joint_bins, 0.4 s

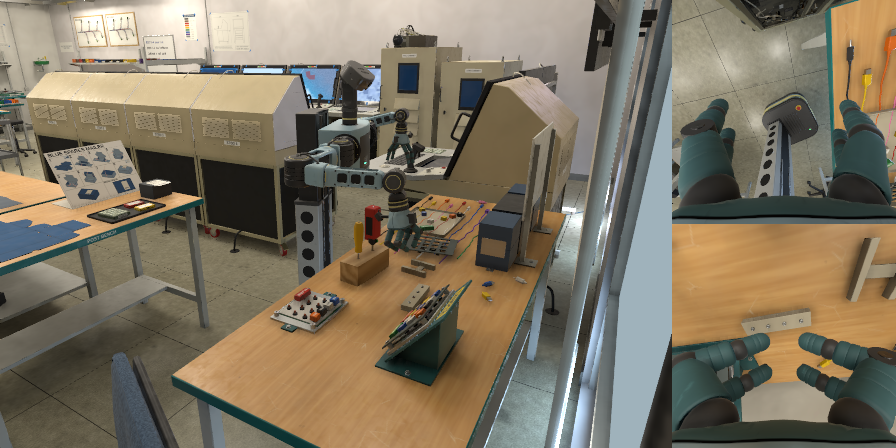R joints 90 109 -92 110 -97 77 117, 354 -550 137, 20 -10 -98, 43 90 0, 24, tips 19 -20 109, 19 20 109, -19 20 109, -19 -20 109. L joints 100 133 -83 136 -85 105 -27, 201 470 197, 0 1 -100, 86 -50 0, 112, tips 19 66 131, 19 -66 131, -19 -66 131, -19 66 131. Torso joints 654. Base. Camera 485 -1834 703, -25 90 -35, 97 26 -1

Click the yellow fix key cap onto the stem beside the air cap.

134 91 126 149 135 130 92 54 128 128 128 128 128 128 128 128 128 128 128 128 128 128 128 128 128 128 128 255 128 128 128 128 128 128 128 128 128 128 128 128 128 128 128 128
